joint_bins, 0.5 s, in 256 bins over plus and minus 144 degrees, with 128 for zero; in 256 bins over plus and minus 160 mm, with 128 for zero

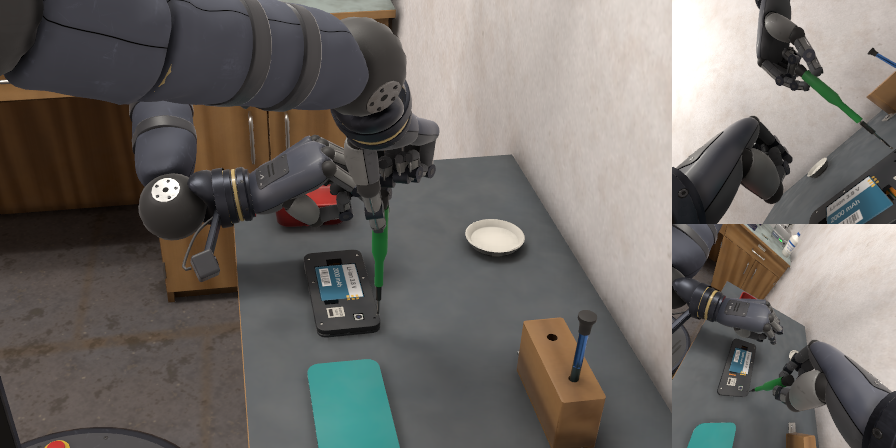R joints 72 49 -101 96 100 -35 -48, 500 -153 1026, 8 -1 -100, 17 99 0, 2, tips 16 36 125, 16 62 125, 7 45 63, -10 43 56, -21 40 52. L joints 21 -2 -84 60 -76 -89 106, 490 -36 961, 83 26 -49, -51 2 -86, 0, tips 21 -44 81, 17 -48 124, 6 -44 74, -10 -40 66, -23 -38 60. Torso joints 920. Base. Camera 509 -868 1489, -6 83 -56, 100 7 -1

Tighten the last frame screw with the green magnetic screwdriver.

128 128 129 127 130 127 128 0 128 128 128 128 128 128 128 128 128 128 128 128 128 128 128 128 128 128 128 128 128 128 0 128 128 128 128 128 128 128 128 128 128 128 128 128 128 128 128 128 128 128
